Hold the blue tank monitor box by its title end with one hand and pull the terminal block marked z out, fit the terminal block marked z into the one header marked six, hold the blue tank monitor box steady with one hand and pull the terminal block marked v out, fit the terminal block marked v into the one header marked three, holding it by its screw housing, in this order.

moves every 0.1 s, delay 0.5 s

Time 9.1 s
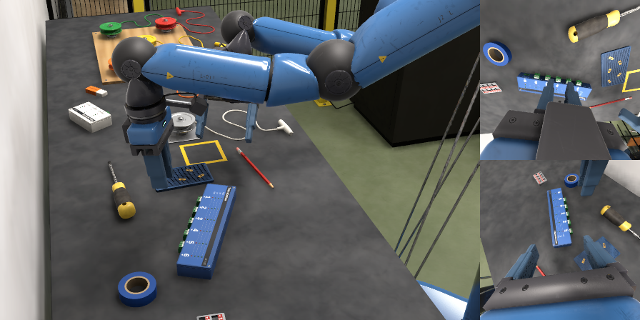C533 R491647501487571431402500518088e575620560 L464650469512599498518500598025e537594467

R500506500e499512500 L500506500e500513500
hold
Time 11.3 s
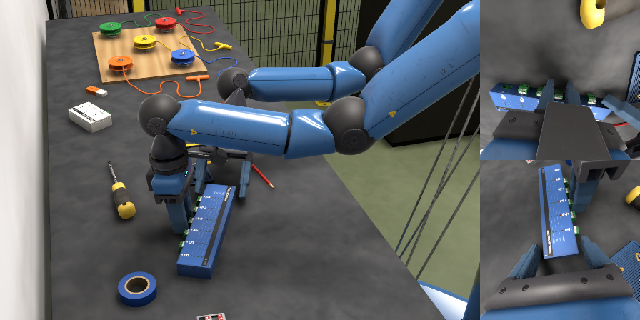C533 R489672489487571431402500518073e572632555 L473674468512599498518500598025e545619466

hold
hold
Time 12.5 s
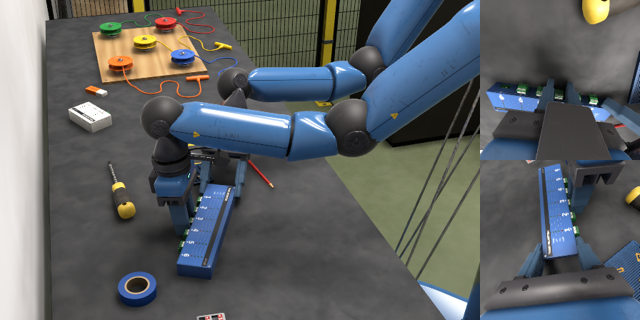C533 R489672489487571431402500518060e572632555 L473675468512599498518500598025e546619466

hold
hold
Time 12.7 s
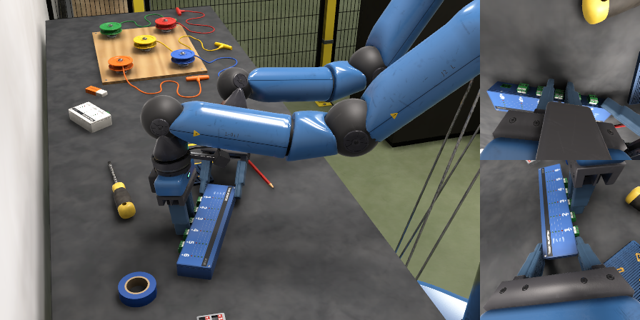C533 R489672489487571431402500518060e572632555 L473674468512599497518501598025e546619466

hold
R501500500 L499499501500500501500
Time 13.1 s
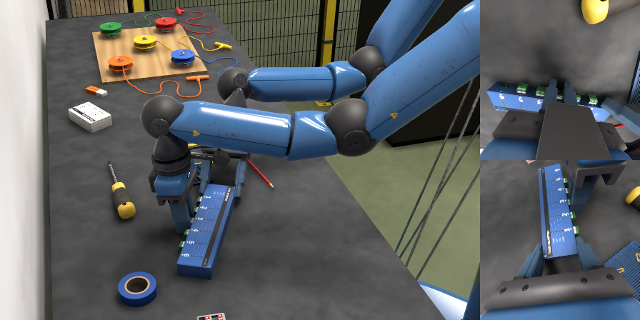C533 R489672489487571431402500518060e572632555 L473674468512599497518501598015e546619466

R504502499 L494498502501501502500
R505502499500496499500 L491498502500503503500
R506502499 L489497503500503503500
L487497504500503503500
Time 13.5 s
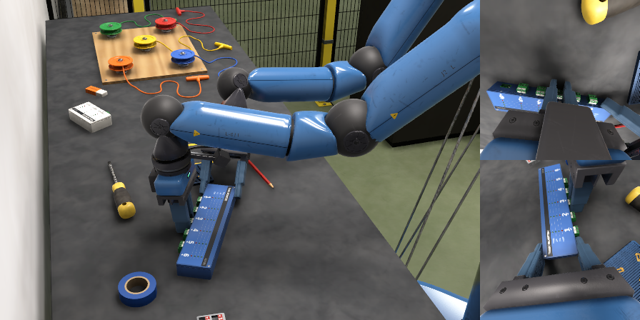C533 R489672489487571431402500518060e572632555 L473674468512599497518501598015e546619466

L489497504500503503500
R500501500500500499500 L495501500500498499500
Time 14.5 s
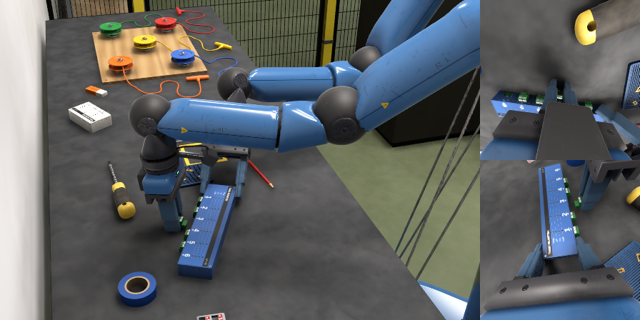C533 R489672489488571431402500517060e572632555 L468674469512599498519500598015e541614466

L495497474
L494496469
L493498466
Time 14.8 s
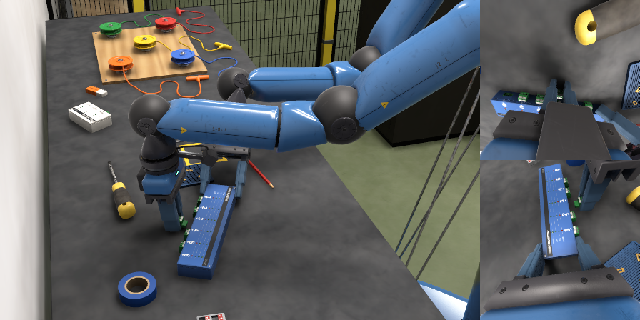C533 R489672489488571431402500518060e572632555 L468674469512599498519500598015e541613466

R500497500 L494501466
R501489500 L496502471
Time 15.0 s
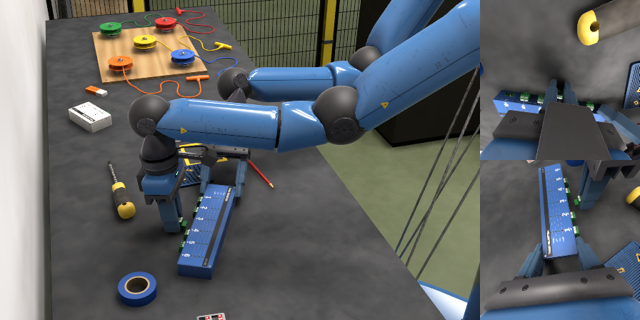C533 R489672489488571431402500518060e572632555 L468674467512599497519500598015e540613466

R500482497 L498502477
R498487482 L503502486
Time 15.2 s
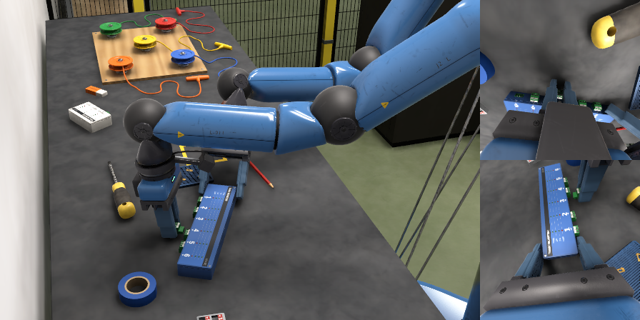C533 R489672489488571431402500518072e572632555 L467674462512599498519500598015e539612463

R495493466 L507501494
R492497456 L506501498
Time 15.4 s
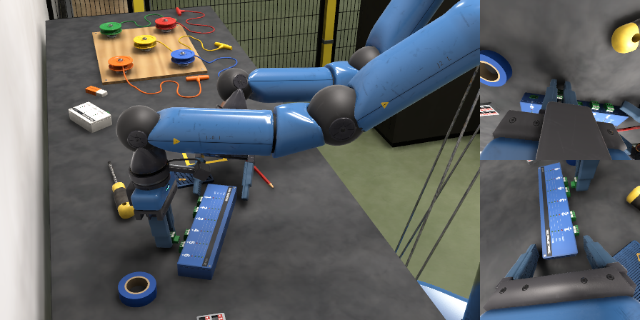C533 R489672489488571431402500518088e572632555 L465673454512599498519500598015e538609459

R491499452500501500500
R492500457
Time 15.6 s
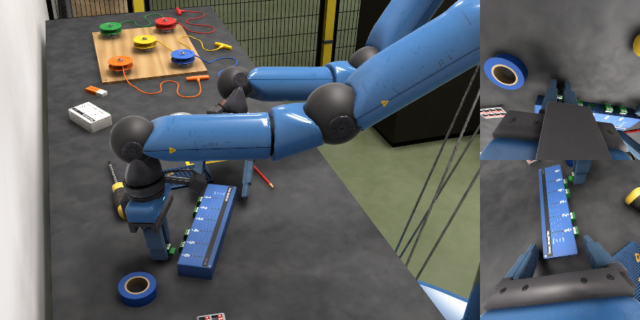C533 R489670489487571431402500518088e572632555 L464674447512599498519500598015e536607456

R494502466500500500460
R497508482500500500460
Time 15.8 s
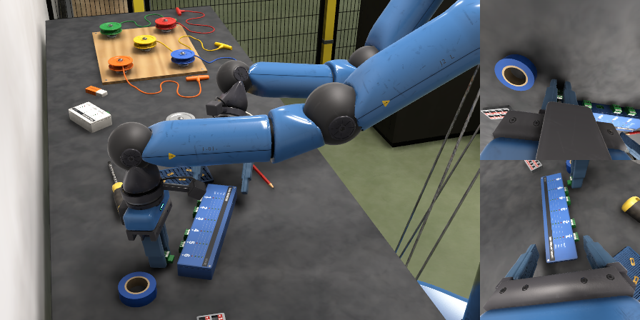C533 R489667485488571431402500518088e571631554 L464674444512599498519500598015e536607454

R500512495499500500460
R500508500
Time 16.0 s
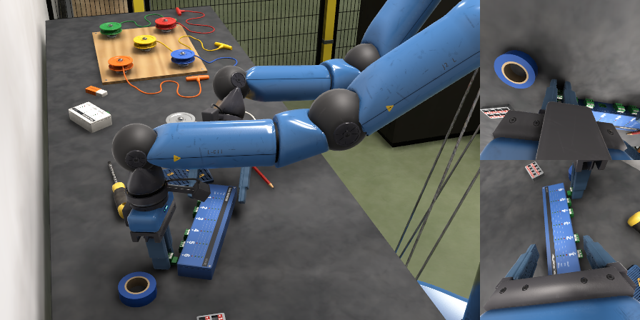C533 R487666475488571431402500517088e567627549 L466674443512599498519500598015e538609454

R500502501500500501460
R500500500500500501460
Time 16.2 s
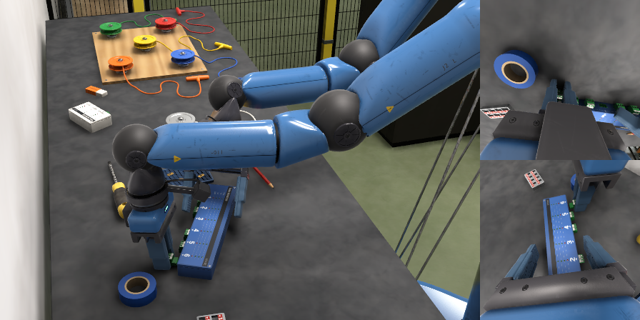C533 R485666465488571431402500518088e563622543 L466675443512599498519500598015e538609454

R500501500500500500490
R500501500500500500490
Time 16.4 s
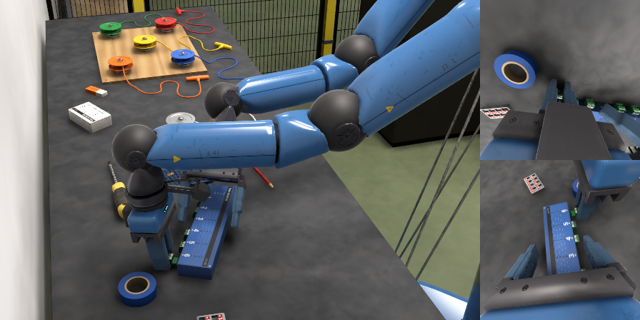C533 R484668460488571431402501518088e561619540 L466675443512599498519500598015e538609454

R500501500500500500490
hold
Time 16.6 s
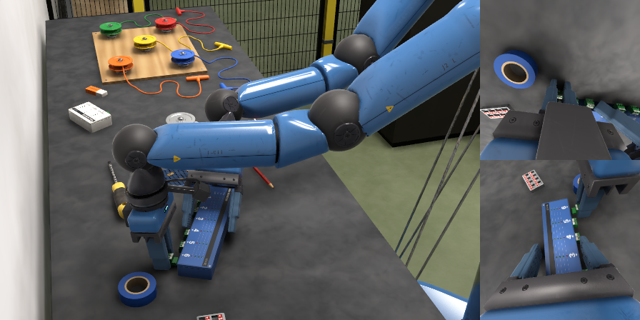C533 R484670460488571430402501518068e561619540 L466674443512599498519500598015e538609454

hold
hold
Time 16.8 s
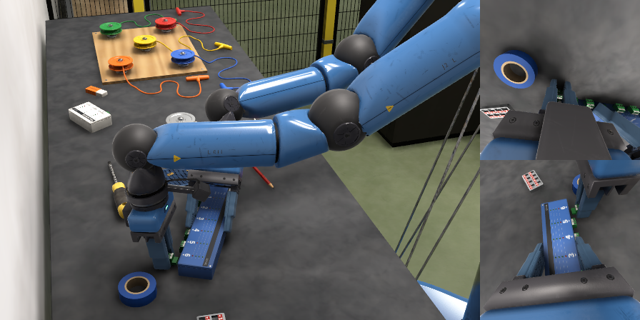C533 R484670461487571430402500518060e561619540 L466674444512599498519500598015e538609454

hold
hold
L502500499
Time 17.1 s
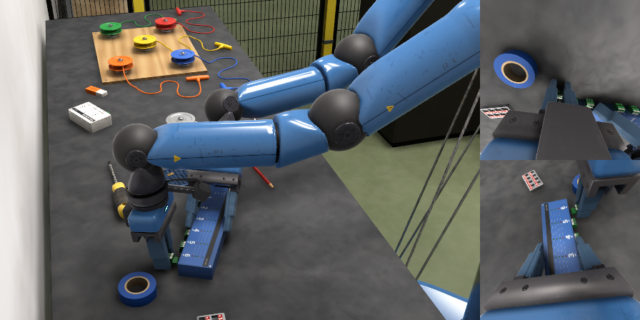C533 R484670460488571430402501518060e561619540 L466674443512599498519500598015e538609454

L504499499
L504499499
L503500500
R499501500500501500500 L503500500
L504501499
R499501500500502501500
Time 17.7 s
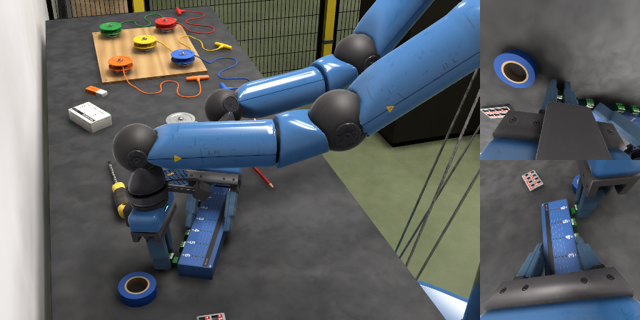C533 R484670460488571430402501518060e561619540 L466674443512599498519500598015e538610454

L502500500500500499500
hold
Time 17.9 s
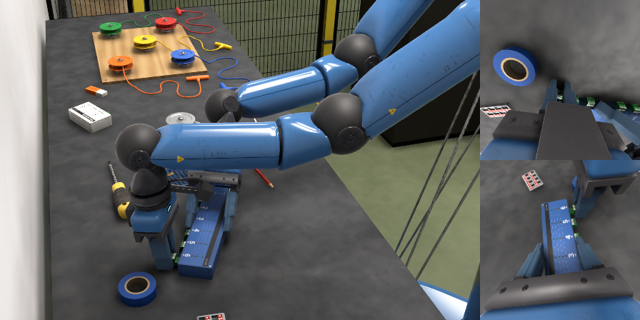C533 R484670460488571430402501518060e561619540 L467674443512599498519500598015e539611454

hold
R496501501500502501500 L504501500500500499500
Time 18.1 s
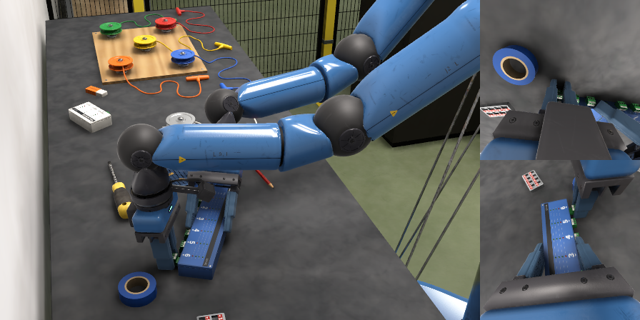C533 R484670460488571430402501518060e561619540 L468674443511599497519500598015e540612454

R494501501500504501500 L506501499500500498500
R492501502500505502500 L508502499
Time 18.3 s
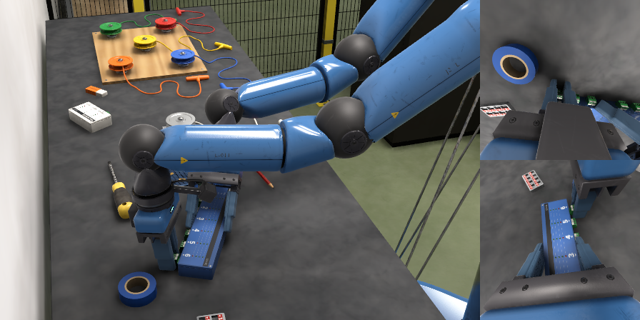C533 R484670460487571430402500518060e561619540 L468674443511599498519500598015e540613454

R489501502500507503500 L509502498500499497500
R488501502 L510503499
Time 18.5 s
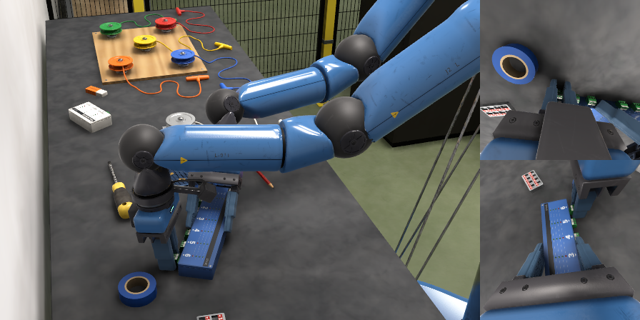C533 R484670460487571430402500518060e561619540 L468674443512599497519500598015e540612454

R489501502500507502490 L509503499
R490501503500507502490
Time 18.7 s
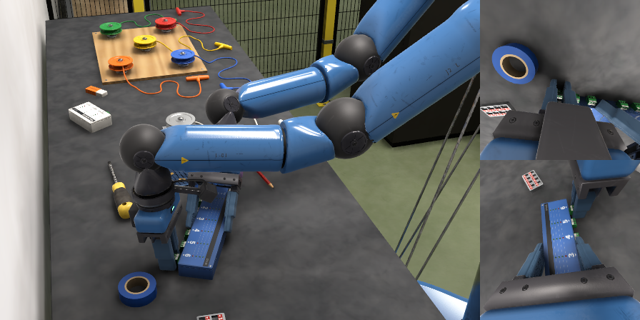C533 R484670461487570430402500518060e561619540 L468674443511599497519500598015e541613454

R491501502500507501490
R495501502501504500500 L504502500500501498500
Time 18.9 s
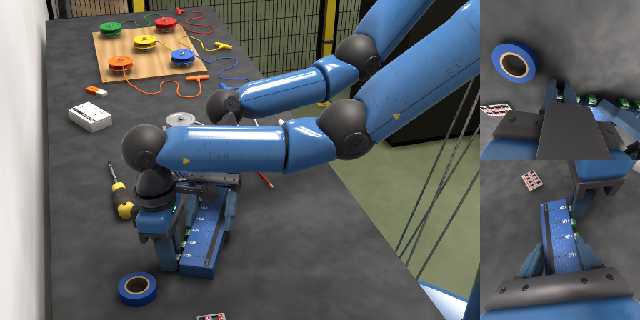C533 R484670461486570430402500519061e561619540 L469674443512599497519500598015e541613454

R499501501501501499500 L500501501500501499500
R502501500500500498500 L499500502500501500500
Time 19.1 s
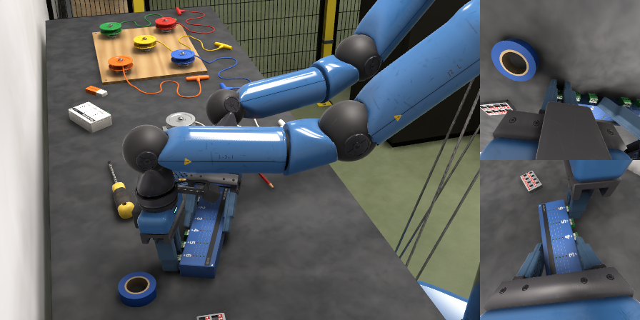C533 R483670461486570430402499519061e561619540 L470674442512599497518500598015e542614454

R504502499500499498500 L497499502500501501500
R504502499 L498499501500500501500
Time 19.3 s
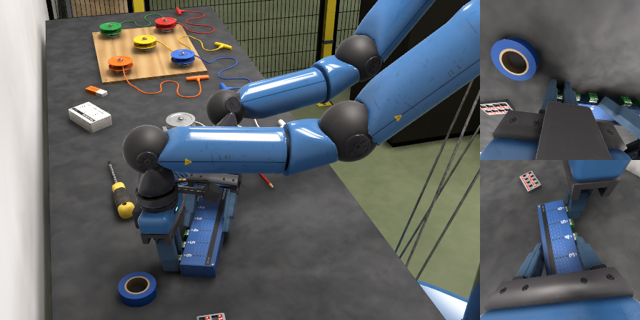C533 R484670460485570430402498519062e561620540 L470674442512599498517500598015e542614454

R504502499500498499500 L498499501
hold
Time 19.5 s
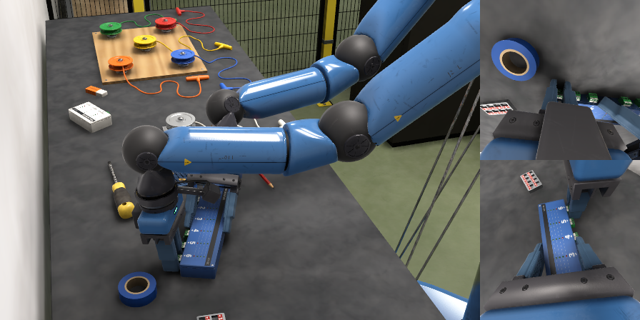C533 R484670461486571430402499518061e561619540 L470674442512599498519500598015e542614454

hold
R502502499500499499524 L499499500500500500510
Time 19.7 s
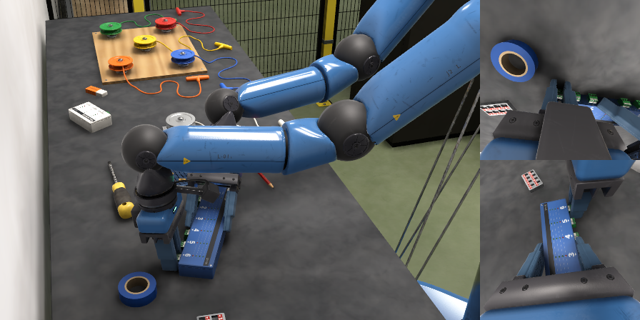C533 R484670461487571430402500518060e561619540 L469674443512599497520500598015e542614454

R501501499500500499528 L500500500
L501500500
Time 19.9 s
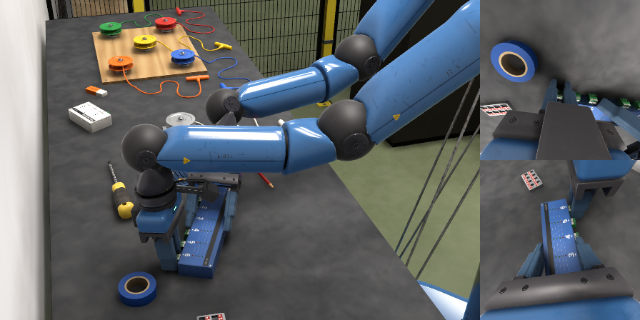C533 R484670461487571430402500518060e561619540 L469674443512599497519501598015e542614455

R500501500500500499500
R500501500
hold
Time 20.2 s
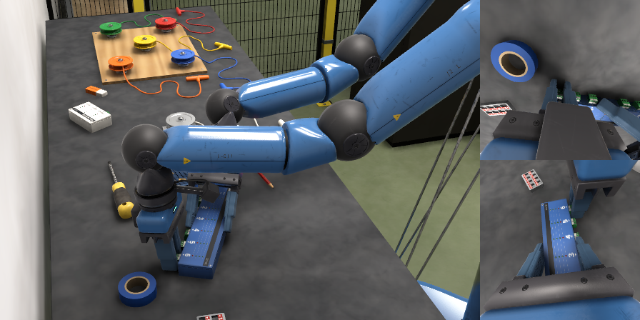C533 R484670461487571430402500518060e561619540 L469674443512599497519500598015e542614454

hold
R500498500 L499498500
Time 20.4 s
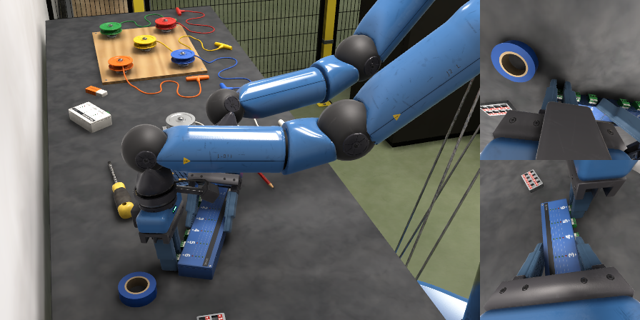C533 R484670461487571430402499518060e561619540 L469674443512599497519501598015e541614454

R501492500 L494494501
R501487502 L489490504
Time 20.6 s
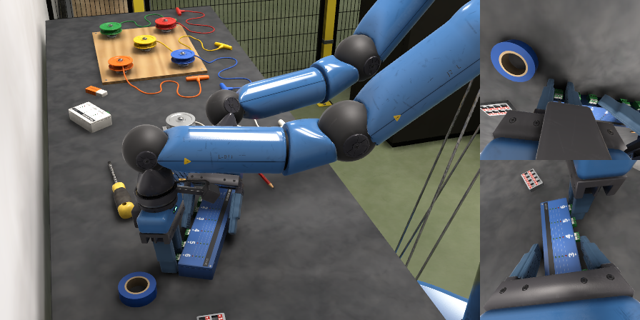C533 R484671461487571431402500518084e561619540 L469675443512599497519500598025e542614454

R503490511500499500500 L490489512
R504495521 L495492520
